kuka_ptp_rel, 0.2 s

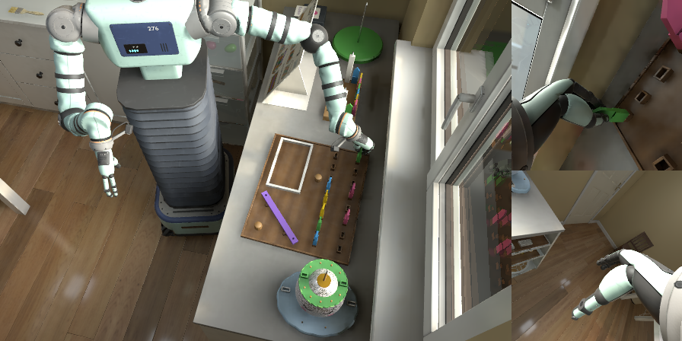R joints 33 14 -24 117 57 -135 87, 456 -100 293, 0 0 -100, 100 0 0, 81, tips 13 -10 103, 18 89 104, 3 90 105. L joints 3 78 -39 70 55 -61 101, 258 718 90, -24 8 -97, -33 -95 0, 5, tips 13 -28 105, 18 -45 106, 3 -45 106. Torso joints 367. Base. Camera 1124 334 1405, -52 -1 -85, 3 100 -3

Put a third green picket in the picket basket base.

L: PTP_REL {A1 0.00, A2 -0.05, A3 -0.01, A4 -0.07, A5 -0.05, A6 0.06, A7 -0.02}
L: GRIP(0.5)
L: SET_thumb({thumb_x 0.9, thumb_y -10.0, thumb_z -3.5})
L: SET_index({index_x -0.8, index_y 2.0, index_z -2.0})
L: SET_middle({middle_x -0.1, middle_y 1.2, middle_z -0.3})
